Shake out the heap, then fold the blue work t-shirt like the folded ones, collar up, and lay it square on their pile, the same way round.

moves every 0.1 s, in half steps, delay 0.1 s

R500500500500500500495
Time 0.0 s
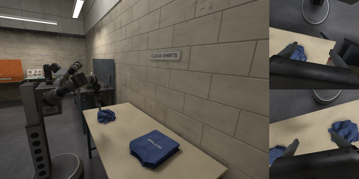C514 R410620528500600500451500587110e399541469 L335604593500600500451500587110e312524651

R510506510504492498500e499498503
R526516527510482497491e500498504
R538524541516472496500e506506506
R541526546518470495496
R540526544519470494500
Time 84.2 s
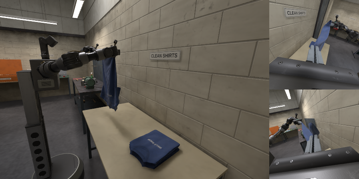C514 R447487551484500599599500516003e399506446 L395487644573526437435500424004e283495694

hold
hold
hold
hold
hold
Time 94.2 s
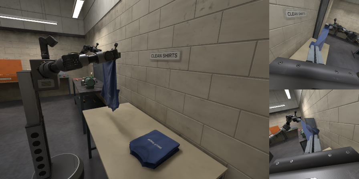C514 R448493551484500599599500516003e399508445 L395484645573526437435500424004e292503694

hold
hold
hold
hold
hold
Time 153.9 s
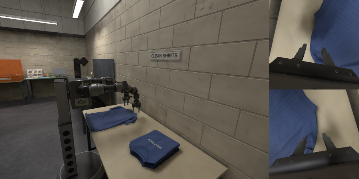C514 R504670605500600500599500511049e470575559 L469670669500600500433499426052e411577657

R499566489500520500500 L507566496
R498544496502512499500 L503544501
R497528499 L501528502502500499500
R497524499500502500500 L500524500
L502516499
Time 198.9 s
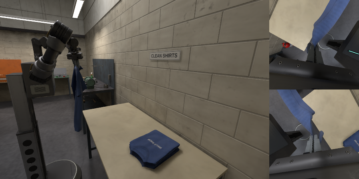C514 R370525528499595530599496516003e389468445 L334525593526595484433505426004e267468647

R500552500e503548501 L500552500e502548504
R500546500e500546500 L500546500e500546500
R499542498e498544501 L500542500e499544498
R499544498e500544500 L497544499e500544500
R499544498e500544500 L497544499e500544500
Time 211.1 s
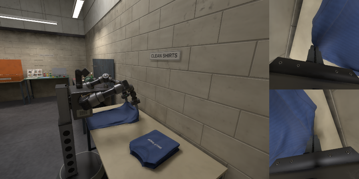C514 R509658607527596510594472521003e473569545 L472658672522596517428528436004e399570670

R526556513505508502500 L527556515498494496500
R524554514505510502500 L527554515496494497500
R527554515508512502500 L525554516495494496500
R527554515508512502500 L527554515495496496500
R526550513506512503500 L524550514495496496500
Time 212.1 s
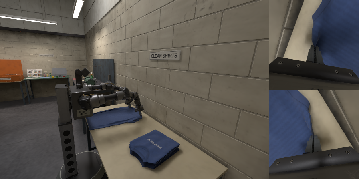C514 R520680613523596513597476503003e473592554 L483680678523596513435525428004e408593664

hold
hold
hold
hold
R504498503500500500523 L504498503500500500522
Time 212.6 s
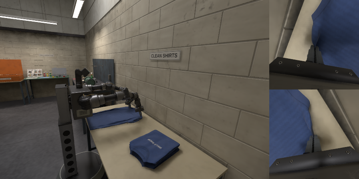C514 R520680613524596513597476503003e473592554 L483680679523596513435526428004e408593664

R506494503 L506494503
hold
R501494502501500502524 L503492501500500500519
R501472502 L501472502
R502446499497496504505 L500446500499502503505
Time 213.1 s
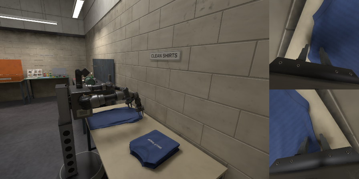C514 R521678614523596513597476503037e473591555 L484678679523596513435525428037e409592663

R492434490493486508500 L487436498496508509500
R480438479489478513504 L473440492493514516504
R470442466487474514500 L458442491491516516500
R466440459489474513503 L450438488493514516503
R461436453489476513500 L441436489494512515500
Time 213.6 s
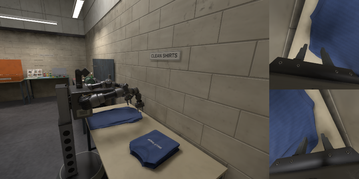C514 R517663608513599509597486521049e472579553 L478663678514599507426515434049e406581664

R458434452491480512503 L438434486494512515503
R458436452491482512500 L438436486494512515500
R460438451491482512503 L440436487493510513503
R461438450491482512500 L440438487493510513500
R463440454491484509500 L443440488495510512500
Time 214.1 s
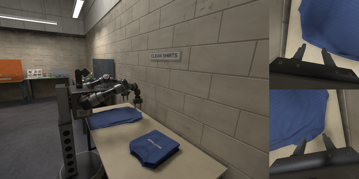C514 R507647597503600503593497537055e472564543 L463647675504600501419504441055e398566669

R475460471 L461460492
R488484486497496504500
R499500498
hold
hold
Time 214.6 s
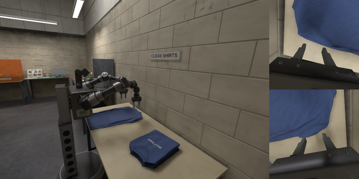C514 R504642593500600500591500541055e471560540 L458642674501600500418501443055e396562670

hold
L497498499
R497498499 L497498499
hold
hold
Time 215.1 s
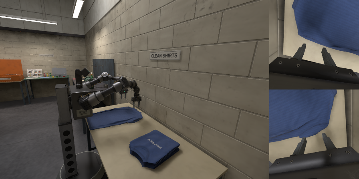C514 R504642593500600500591500541055e471560540 L458642674501600500418501443055e395561670

R499498498
R499492498 L500492500
R499478498e499480498 L500478500e503482496
R500462500e498464501 L500460500e503464496
R500446500e498450501 L500446500e501452497
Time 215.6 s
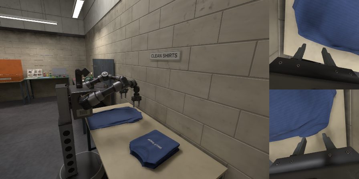C514 R504638593499600500591500541055e471556540 L458638674501600500418500443055e396558670

R500446500e498450501 L497446499500500500500e501450497
R500450500e500452500 L500452500e502452499
R500454500e500454500 L500454500e502454499
R500454500e500454500 L500454500e502454499
R500454500e500454500 L500454500e500454500
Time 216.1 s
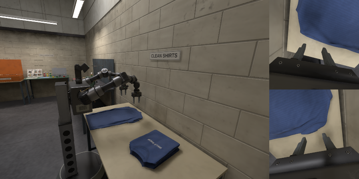C514 R504626593500600500591500541055e471545540 L458626674500600500418500443055e396546669

R497452499e500452500 L500452500e500454500
R497452499e500452500 L500452500e500454500
R500456500e502456499 L500456500e500456500
R502466499e504462500 L500466500e500460504
Re504476500 Le500476504
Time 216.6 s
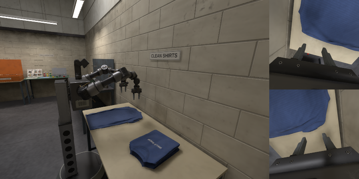C514 R504615593500600500591500541055e471534540 L458615674501600500418501443055e396535669

R500496500
hold
L500498500
hold
hold
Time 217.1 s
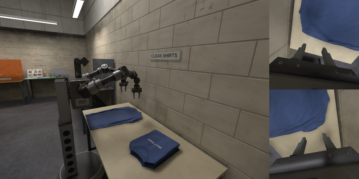C514 R504615593500600500591500541055e471533540 L458615674500600500418500443055e396534670

R501512497504510498500 L479510466494508501500
R505528497508522498500 L460524431488516500500
R508538493510530497500 L448532410486520499500
R509538495510530497500 L447532408486522499500
R509538495510530497500 L447532408485522501500
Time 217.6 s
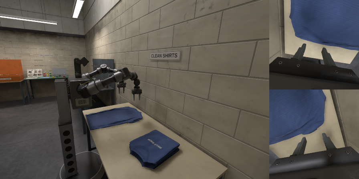C514 R505621592502600505597497525055e475537534 L450620659500600492412497453055e390535678

R511538494510530497497 L447532408485522501500
R509538495511530496500 L449532407484522500500
R509536495511530496500 L449534407484522500500
R509536495511530496500 L450534404484522500500
R509536495510530497500 L451534406483522502497
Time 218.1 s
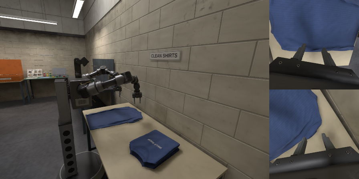C514 R507630591507599513600493499052e480545527 L437628637498598480405492471055e389542683

R507538496510532497500 L452532408482524501497
R509536495511532496500 L453534407482524501500
R506536494511532496500 L453536407484524500500e522534490
R507536496511532496500 L454534404484524500500
R504536495511534496500 L454534404484524500500
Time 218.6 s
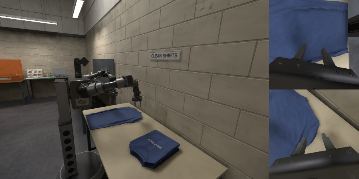C514 R509639590515597519596491472052e483552521 L426637614492595469401489492052e393550681

R507536496511534496500 L454536404482524501500
R505536497510530497500 L458536407482524501500
R505536497510526497500 L461536408484522500500
R504536495510526497500 L460536406484522500500
R504534495508524498500 L461536408487520501500
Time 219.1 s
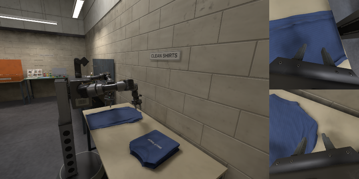C514 R511648589523595522585492448052e485560517 L415646591485590458401490513052e402563674

R503534496508524498500 L462536407487520501500
R504534498508524498500 L462538407484522500500
R503534496510524497500 L465538407484522500500e534552441
R504534495507524496500 L464538406484522500500
R504534495507526496500 L466538405486522499500
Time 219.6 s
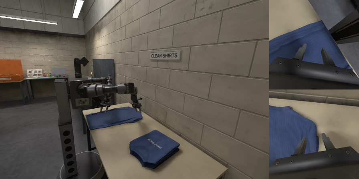C514 R511656588529593523573494431052e485567516 L407655568476584451406492532052e410576660

R505534497510526497500 L466538405484522500500
R504534498510526497500 L469538405484522500500
R503532496510526497500 L471540406484522500500
R501532497508526498500 L473540405484524500500
R502530499508526498500 L476538411484522500500
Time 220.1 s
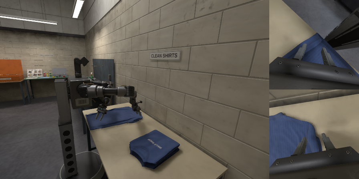C514 R512665588536590523556499417052e485574516 L399664545466577446414497550052e415590641

R502520499505516497500 L483526441490514499500
hold
R498500501
R498500501500500500500 L499500503500500500500
hold
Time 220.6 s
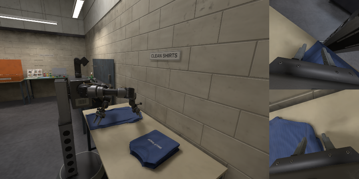C514 R513667588539589522549500413052e485577517 L397668537463575445417500556052e415594634

R500500500 L500500500
hold
hold
R501500502 L501500502
hold
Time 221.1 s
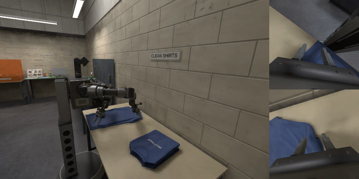C514 R513667588539589522549500413052e485577517 L397668537463575445417500556052e415594634

R503500501 L501500502
hold
hold
hold
R509526513500500500497 L493526492500500500497
R520554523 L488550486500500500496
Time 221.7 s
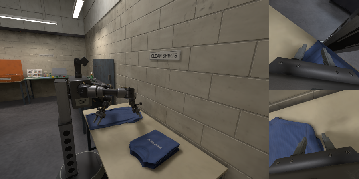C514 R513668588539589522549500413052e485578518 L397668538463575445417500556052e415595634

R519564522e491538542 L487558484
R513552511e493530524 L496546493
R505536504499500498500 L498534496
R500526500 L497526499
R498514501 L499516498
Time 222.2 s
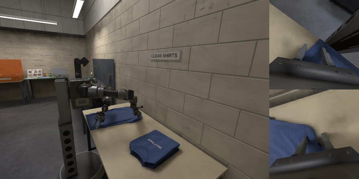C514 R516680591539590522549500413049e483585524 L395679535463575445417500556048e413603631

R500506500500500500487 L499510503500500500488
R499506503 L496510502
R496506505500500500475 L496510505499500498490
R496506505 L496510505501500497490
R497506504498500501490 L494510506501500497490
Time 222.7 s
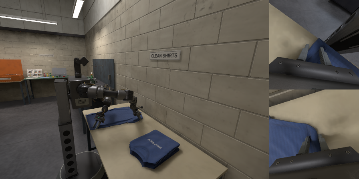C514 R516681593540589522549500413024e483586524 L394680536462574444417500556037e413603631

R496506505 L492510507502500499490
R496506505498500501493 L495510507501498497490
R495506507500500500493 L494510506502498499490
R497506506 L494510506501498497492
R497506506 L496510505502500499493
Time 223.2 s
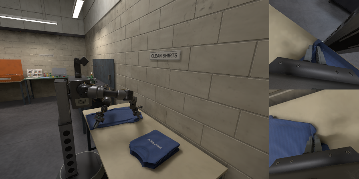C514 R515681594540589522549500413005e483586526 L392680537462574444417500556009e413604633

hold
hold
hold
hold
R495486507496500500500 L498500508501500497500
R493466516492500498500 L495490512500500496500
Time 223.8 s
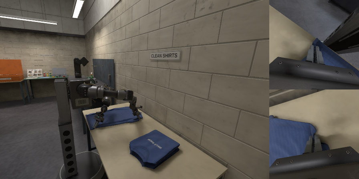C514 R514680595540589521549499413005e483586527 L392680537462574444417500556006e413604633

R490452524489500497500 L493482516500500496495
R487450526489500497500 L489474517498500496500
R483450527490500494500 L488472520498500496500
R485454527490500494500 L486472521496500497500
R485458527490500494500 L486474521496500497500
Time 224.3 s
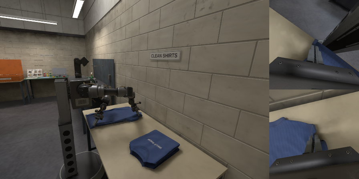C514 R511669601543589514549490413005e481578537 L390674542465574443417504556003e413600640

R485458531490500494500 L486474524
R482458533490500494500 L485474527496500497500
R482458533491500496500 L483474527
R482458533490500494500 L483474527495500498500
R482464533489500492500 L484478525495500498500
